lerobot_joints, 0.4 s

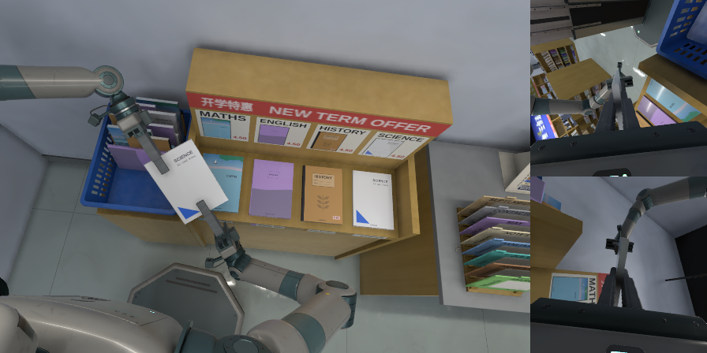R joints 25 36 -97 90 52 77 50, 418 -52 298, 54 61 58, -55 -26 79, 12. L joints 81 38 -105 95 140 -64 -20, 475 64 376, -54 -62 -57, 55 26 -79, 12. Torso joints 870. Base. Camera 194 -207 1248, 35 -1 -94, 21 -97 9
{"right_j1.pos": 24.7, "right_j2.pos": 35.5, "right_j3.pos": -96.9, "right_j4.pos": 89.6, "right_j5.pos": 51.6, "right_j6.pos": 76.7, "right_j7.pos": 49.8, "right_grip.pos": 9, "left_j1.pos": 81.2, "left_j2.pos": 38.2, "left_j3.pos": -104.6, "left_j4.pos": 95.3, "left_j5.pos": 140.1, "left_j6.pos": -64.1, "left_j7.pos": -20.2, "left_grip.pos": 9, "t1.pos": 869.8, "forward.pos": 0.0, "left.pos": 0.0, "turn_left.pos": 0.0}

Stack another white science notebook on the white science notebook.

{"right_j1.pos": 24.7, "right_j2.pos": 35.5, "right_j3.pos": -96.9, "right_j4.pos": 89.5, "right_j5.pos": 51.5, "right_j6.pos": 76.8, "right_j7.pos": 49.8, "right_grip.pos": 0, "left_j1.pos": 81.2, "left_j2.pos": 38.2, "left_j3.pos": -104.6, "left_j4.pos": 95.3, "left_j5.pos": 140.2, "left_j6.pos": -64.2, "left_j7.pos": -20.2, "left_grip.pos": 23, "t1.pos": 869.9, "forward.pos": 0.0, "left.pos": 0.0, "turn_left.pos": 0.0}
